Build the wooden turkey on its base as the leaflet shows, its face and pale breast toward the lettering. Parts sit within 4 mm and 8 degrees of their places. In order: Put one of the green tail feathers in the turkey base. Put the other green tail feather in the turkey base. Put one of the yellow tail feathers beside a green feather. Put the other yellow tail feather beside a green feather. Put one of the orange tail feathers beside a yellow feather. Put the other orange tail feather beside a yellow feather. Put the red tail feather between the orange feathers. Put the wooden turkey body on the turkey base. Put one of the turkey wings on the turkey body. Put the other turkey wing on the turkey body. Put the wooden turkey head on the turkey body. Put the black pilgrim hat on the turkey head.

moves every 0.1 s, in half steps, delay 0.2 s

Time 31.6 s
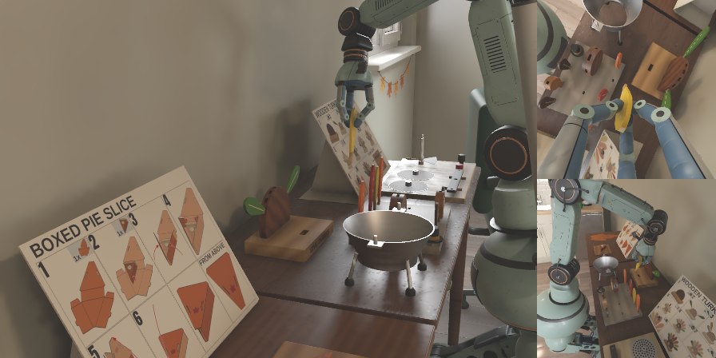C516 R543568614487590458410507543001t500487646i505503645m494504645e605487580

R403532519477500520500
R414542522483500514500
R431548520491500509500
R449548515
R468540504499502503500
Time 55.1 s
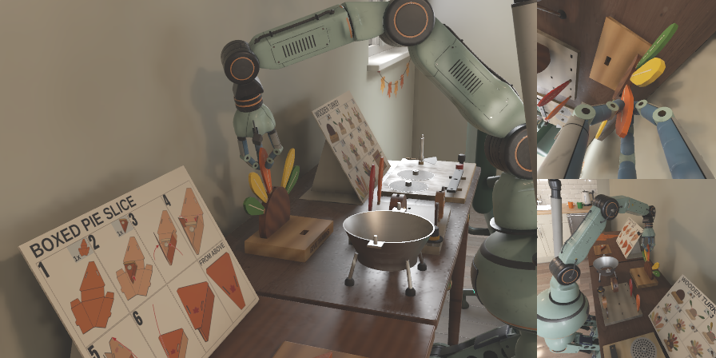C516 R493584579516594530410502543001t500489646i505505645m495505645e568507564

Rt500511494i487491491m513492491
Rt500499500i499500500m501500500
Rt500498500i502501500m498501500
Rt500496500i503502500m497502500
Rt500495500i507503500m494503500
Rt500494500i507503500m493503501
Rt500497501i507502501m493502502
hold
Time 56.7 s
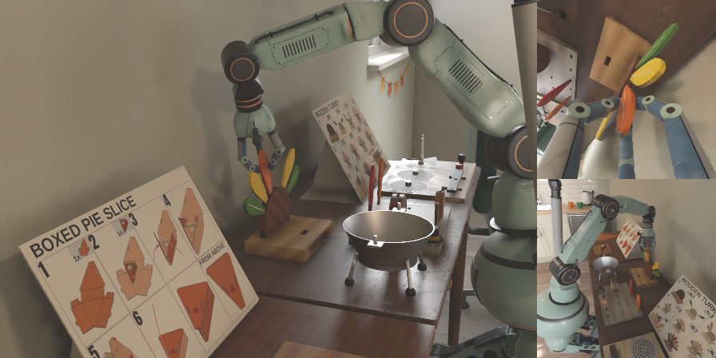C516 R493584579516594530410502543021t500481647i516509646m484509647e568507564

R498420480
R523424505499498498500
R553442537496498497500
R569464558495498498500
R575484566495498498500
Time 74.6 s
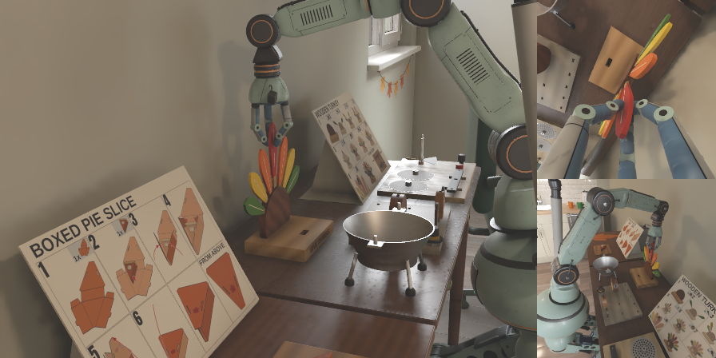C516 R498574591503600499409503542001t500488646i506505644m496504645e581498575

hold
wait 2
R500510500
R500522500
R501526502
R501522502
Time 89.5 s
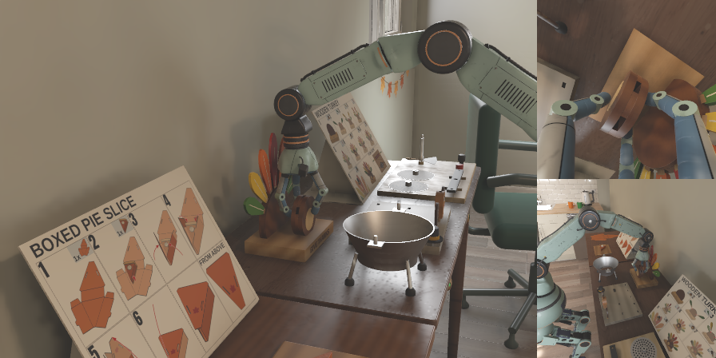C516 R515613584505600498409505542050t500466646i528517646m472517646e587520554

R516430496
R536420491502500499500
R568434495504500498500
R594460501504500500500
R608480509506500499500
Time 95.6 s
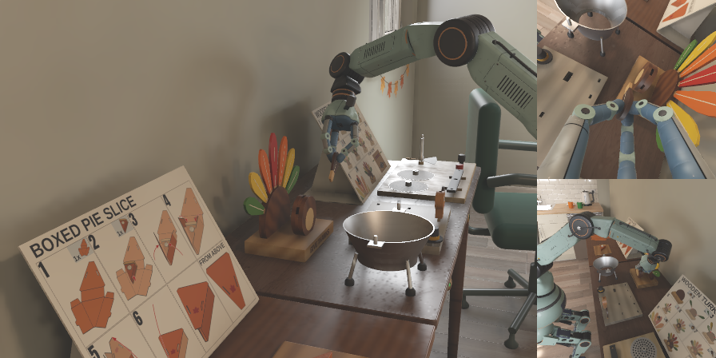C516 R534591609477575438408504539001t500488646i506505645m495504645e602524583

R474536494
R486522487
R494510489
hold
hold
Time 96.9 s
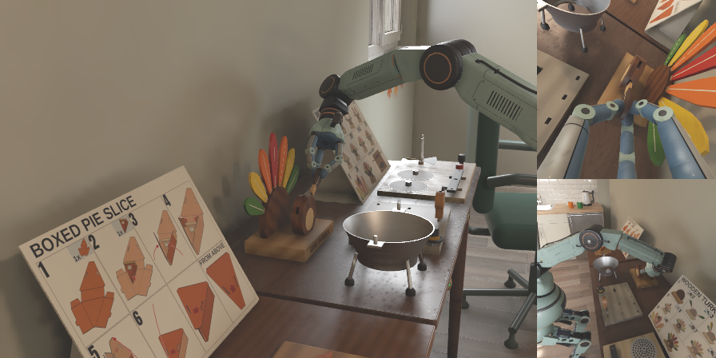C516 R527600607473570434408501539001t500488646i506505645m495504645e598532585

R496508493
R497508495
R495508496
R495508496
R498504496
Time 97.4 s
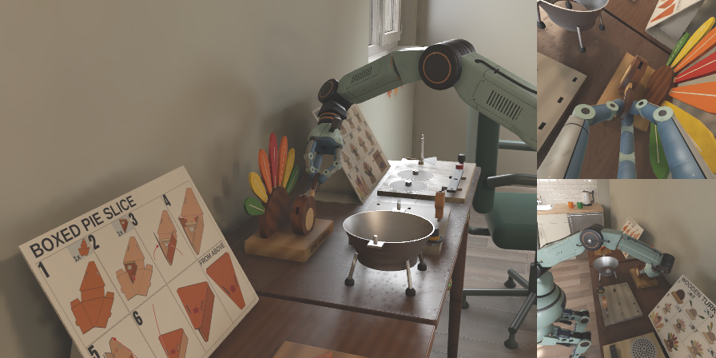C516 R526602606473570434408501539001t500488646i506505645m495504645e597532584

hold
R500500500
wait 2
R496504493
R493510483
R492512482
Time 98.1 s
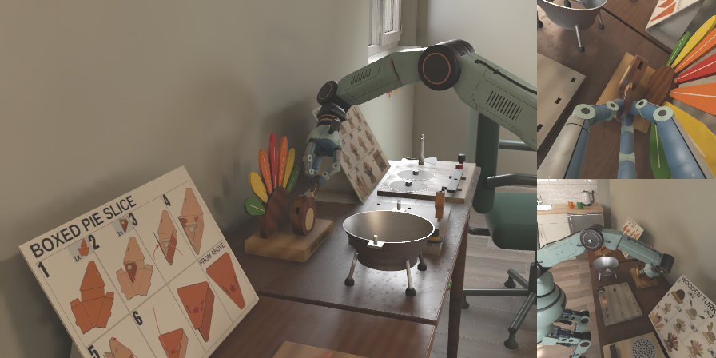C516 R526603605473570434408501539001t500488646i506505645m495504645e597532584

R493508488
R496504493
hold
hold
hold
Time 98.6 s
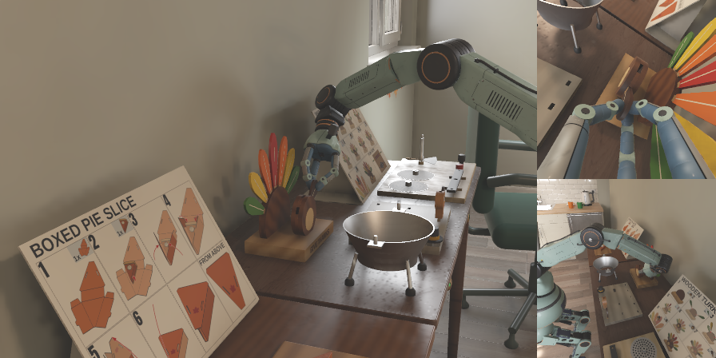C516 R524605602473570434408501539001t500488646i506505645m495504645e596531583

hold
Rt500511494i487492491m513491490
Rt500499500i499500500m501500500
Rt500498500i502501500m498501500
Rt500497500i503502500m497502500
Rt500495500i506503500m492504500
Rt500494500i507503501m492504501
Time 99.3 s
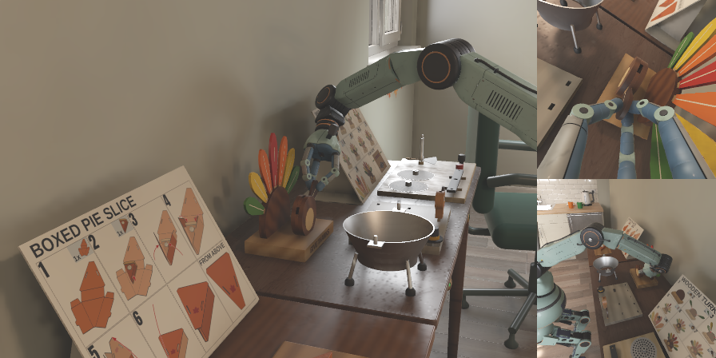C516 R524605602473570434408501539006t500485646i508506645m493506646e596531583

Rt500496500m493503501
Rt500500501i504501501
Rt500501500m498500500
hold
Rm499500500
Ri501501500
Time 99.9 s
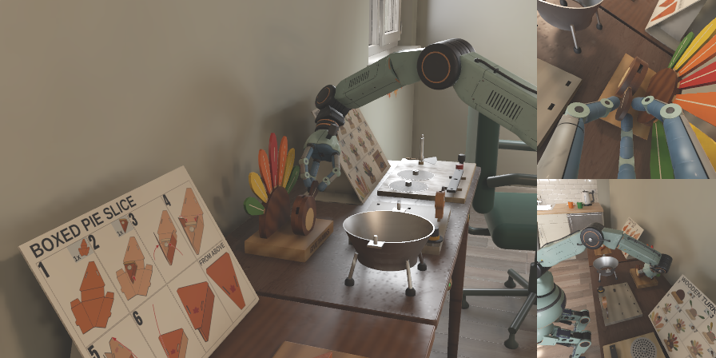C516 R524605602473570434408501539020t500481646i515509646m484509647e596531583

hold
R504492507t500491500i509505500m491505500
R509478520
R528464530502500499500m493504500
R558456530504502500500
R583460530511504499500
R596472529518504495500
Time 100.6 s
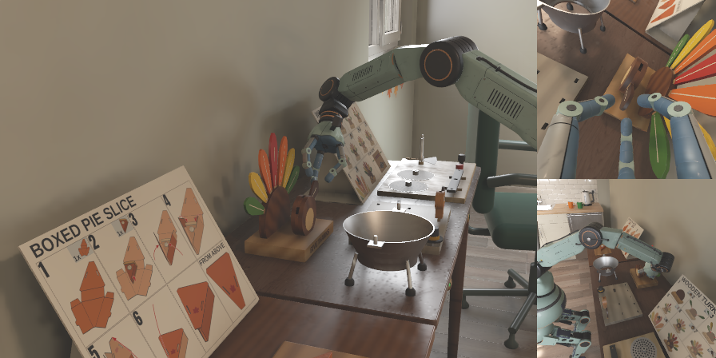C516 R531598607472571435408501540039t500472646i524514646m476514647e601526583

R602482528521504493500
R603486525523504492500
R606488522525502491500
R606490519524500489500
R606492519523498487500
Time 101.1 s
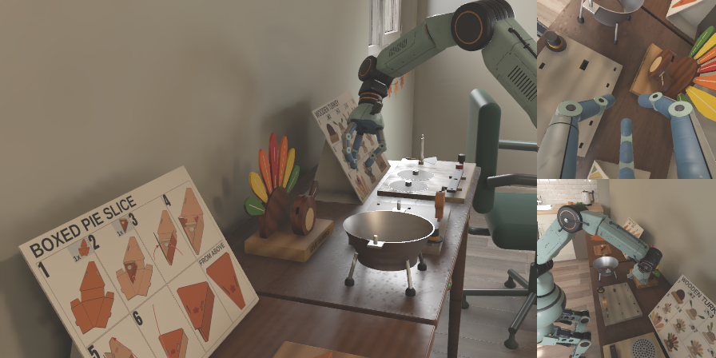C516 R559593615474584452410497544039t500472646i524514646m476514647e616507575

R606494519523498487500
R606500519525498486500
R605508517525496486500
R604516514524494485500
R602526510522494486500
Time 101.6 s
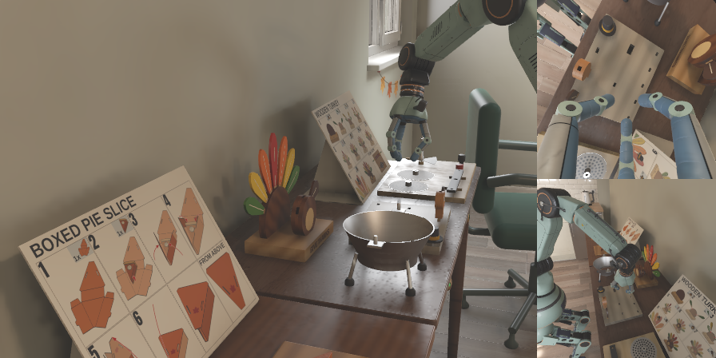C516 R588593620483594471409497542039t500472646i524514646m476514647e627495565

R583534502518494488500
R560544492512494489500
R534544491
R515538494
R504524498
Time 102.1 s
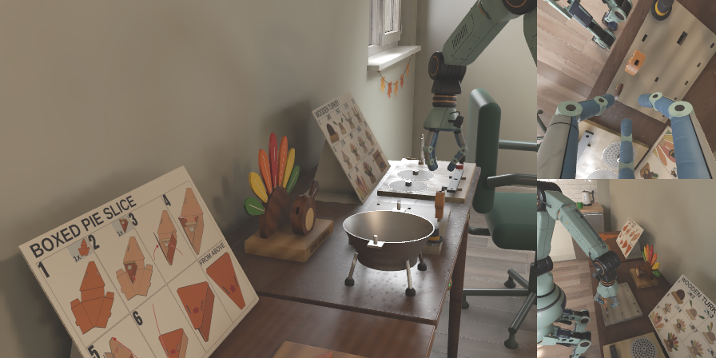C516 R608602620493598483407500537039t500472646i524514646m476514647e631492561

R499508498502500499500
hold
R500500500
hold
hold
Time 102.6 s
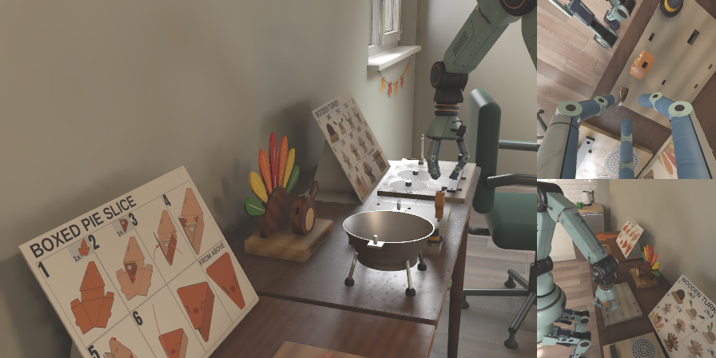C516 R609605620494599484407500537039t500472646i524514646m476514647e631492562

hold
R501516502t500504500i496498500m504497500
R502532504
R500542504t500504500m504498500
R499544503t500504500i496498500m505498500
R500536500t500504500i496498500m505498500
R500524500t500504500i496498500m504497500
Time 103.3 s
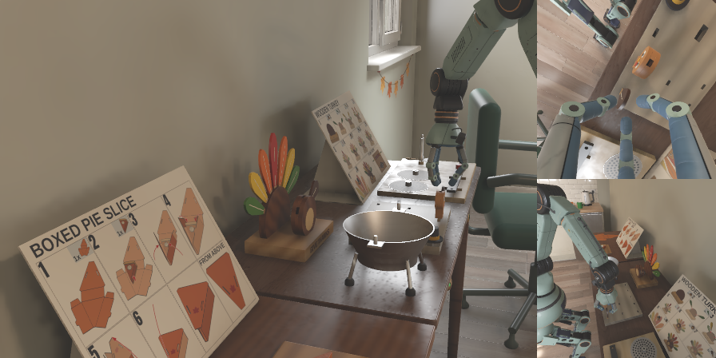C516 R609613620494598484407500537031t500476646i520512646m480511647e629495567

R500512500t500504500i496498500m505497500
Rt500504500i496498500m505497500
Rt500504500i496498500m505497500
Rt500504500i496497500m505497500
Rt500504500i496497500m505497500
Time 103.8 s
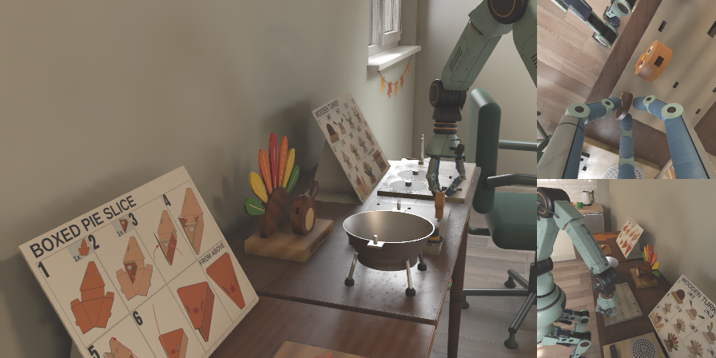C516 R609617620494598484407500537017t500483646i515509646m487508647e628496568

Rt500504500i496497500m505497499
R500496500t500500501i496497500m505497499
R500478500t500499500i495497500m501499499
R496458500i495497500
R478438498497500495500i495497500
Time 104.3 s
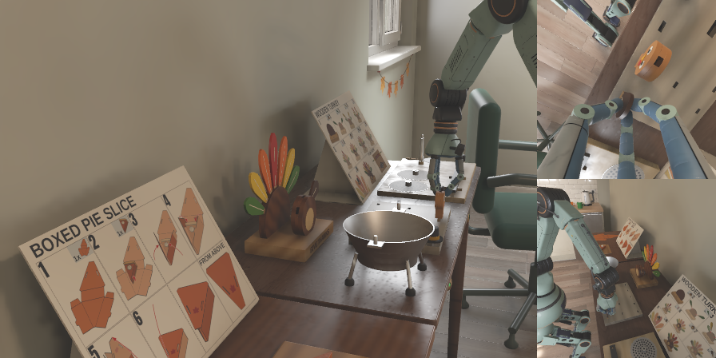C516 R609616620494598484407500537008t500485647i510506647m492505647e629495567

R455430493493498488500t500506497i495497496m505497497
R428446478494498476500t500515493i485491489m516491490
R411464462495500466500t500523488i476486480m525485481
R404476455500500463500t500523486i474484477m527484478
R406480454506498465500
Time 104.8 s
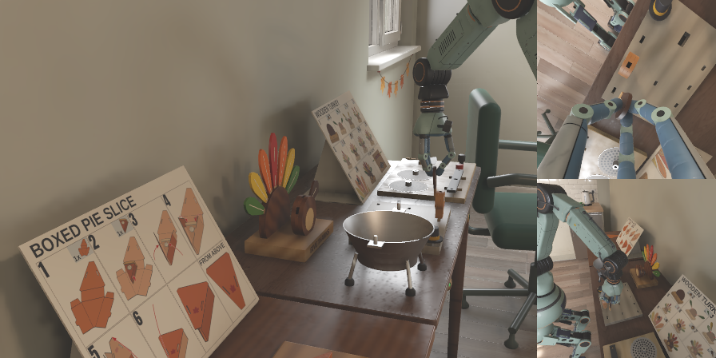C516 R597601617507598481408514536002t500487646i506504646m494504645e624495562

R405482452514498467500
R406484454520498471500
R407486451524498473500
R405488447527496478500
R408490441532496483500
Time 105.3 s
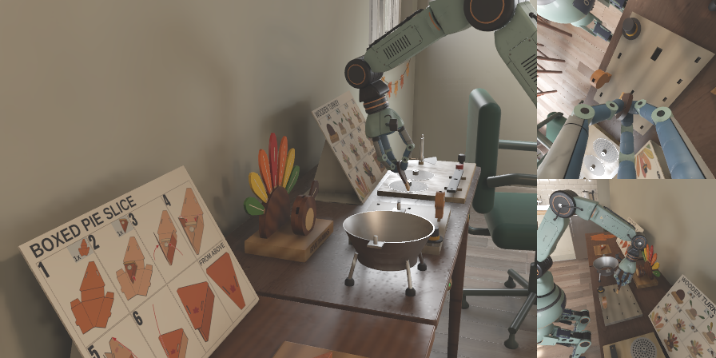C516 R572595604538592493416538539001t500488646i505504646m495504645e607502558

R412490436533496486500
R415492428535494490500
R421494423536492494500
R426494415536492499500
R432494414536492503500
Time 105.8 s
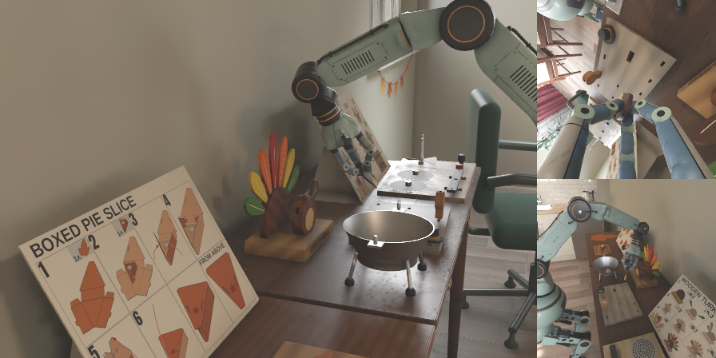C516 R547592588551583523420537547001t500488646i505504646m495504645e592511546

R434496413533490507500
R433498411533490509500
R431498417530490513500
R423500423527490512500
R416510443522492511500
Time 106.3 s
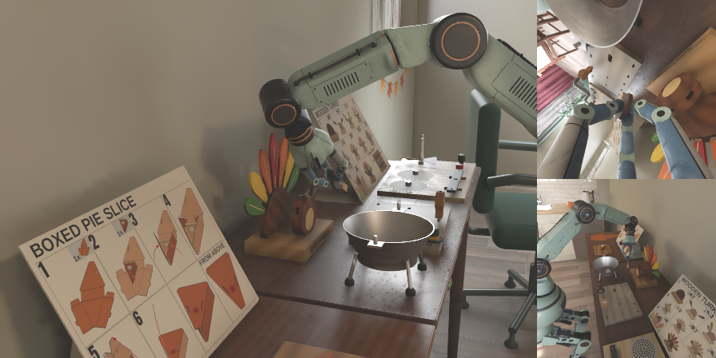C516 R528591565544573553414516549001t500488646i505504646m495504645e582519530

R411522462516494509500
R423530492508496507500
R442534516
R473528526
R495522523
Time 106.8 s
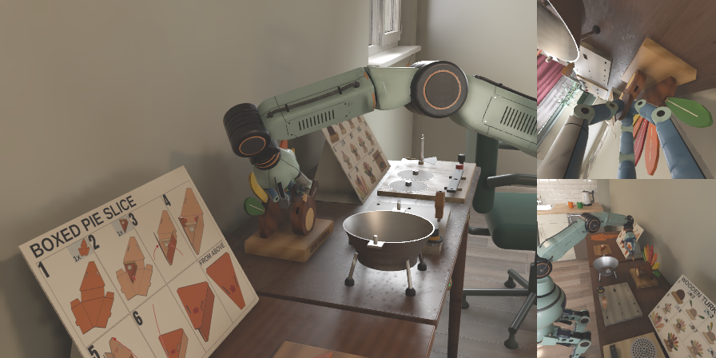C516 R506595555535567566411502545001t500488646i505504646m495504645e569543521

R503510514
hold
hold
hold
hold
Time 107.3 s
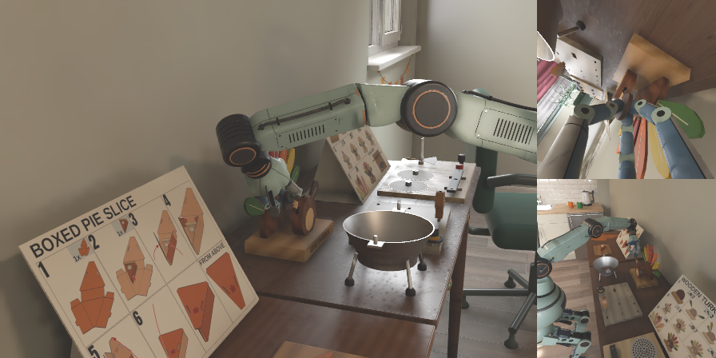C516 R504599558534567566411502545001t500488646i505504646m495504645e569544523

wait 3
R498500501
hold
R498500501
hold
hold
R502506504499500503500
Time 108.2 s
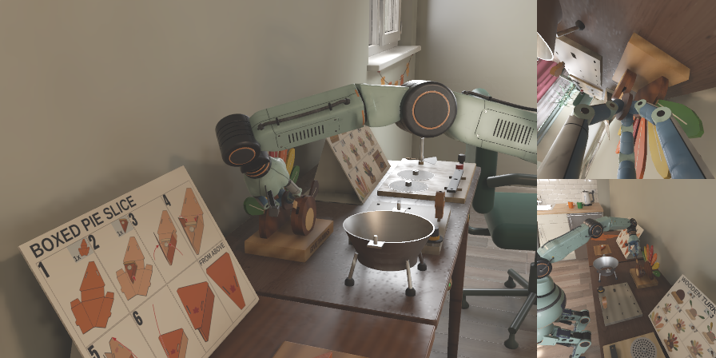C516 R504599559534567566411502545001t500488646i505504646m495504645e568545523

R503512505496498505500
R505510504495498503500
R505508504495498503500
R502506508497500504500
R502504508
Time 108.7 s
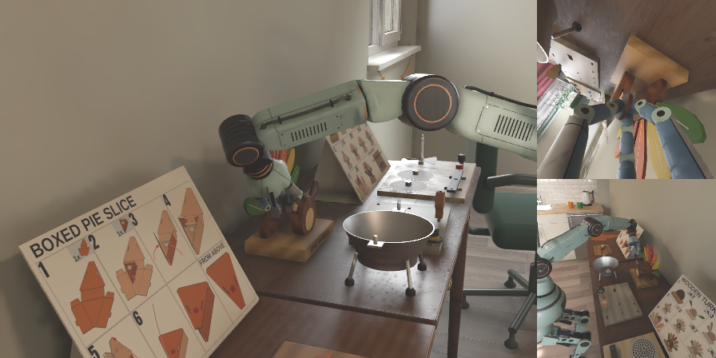C516 R505601559532570564410501544001t500488646i505504646m495504645e570540524

R502504508
R502504508
R503502505
hold
R500500500
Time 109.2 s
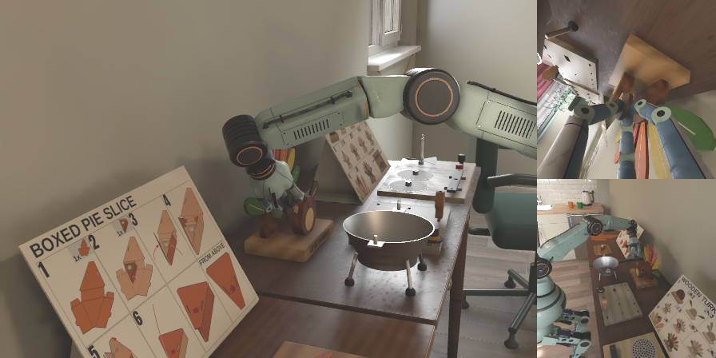C516 R505602562531570564410500544001t500488646i505504646m495504645e571539526

hold
hold
R504506507
R506510515
R507510517
R508510514
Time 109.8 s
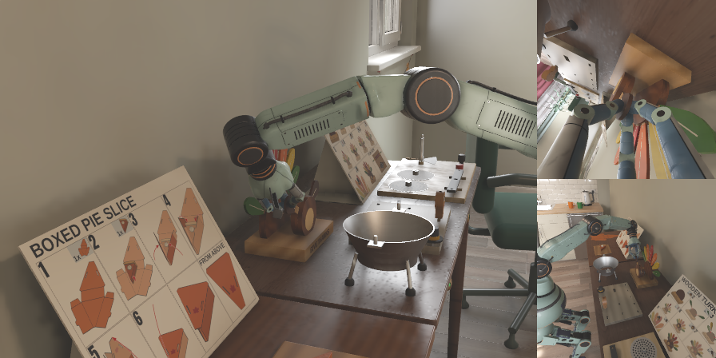C516 R506603563531570564410500544001t500488646i505504646m495504645e571538526

hold
hold
R500500500
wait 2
Rt500511495i486492491m514492491
Rt500499500i499500500m501500500
Rt500498500i502501500m498501500
